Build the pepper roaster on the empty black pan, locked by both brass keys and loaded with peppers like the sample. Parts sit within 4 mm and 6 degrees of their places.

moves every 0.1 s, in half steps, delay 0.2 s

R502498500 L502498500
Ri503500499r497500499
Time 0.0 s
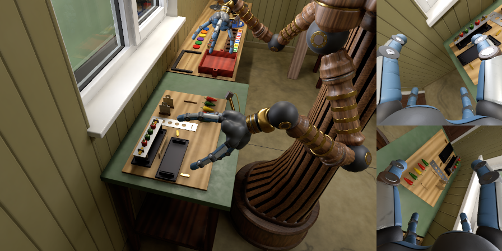C542 R537657592466566433406478526195t500390679i609500679m500609679r391500679e642675639 L514657407418555517516492598195t500610679i610500679m500390679r390500679e656678408

Ri513500494r487500494
Ri523500489r477500489
Ri526500486r474500486
Ri523500486r477500486
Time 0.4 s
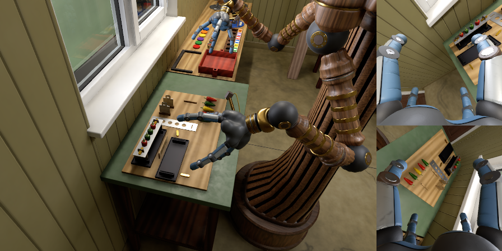C542 R537657592466566433406478526195t500390679i620500674m500609679r380500674e642675639 L514657407418555517516492598195t500610679i610500679m500390679r390500679e656678408

Ri516500488r484500488
hold
hold
Ri502500498r498500498
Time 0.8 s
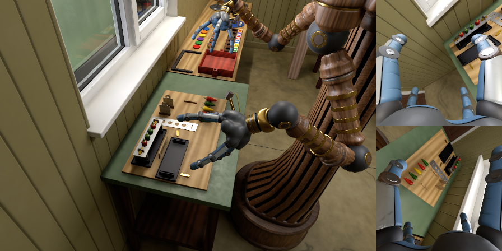C542 R537657592466566433406478526195t500390679i644500659m500609679r356500659e642675639 L514657407418555517516492598195t500610679i610500679m500390679r390500679e656678408

Le492510511
Le479522525
Le472528532
Le468530533
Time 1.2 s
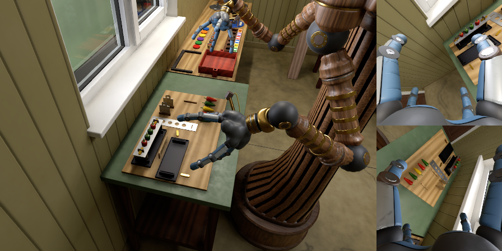C542 R537657592466566433406478526195t500390679i646500658m500609679r354500658e642675639 L514657407418555518516492598195t500610679i610500679m500390679r390500679e654680410

Le465528534
Le466526532
Le466524532
Le464524532
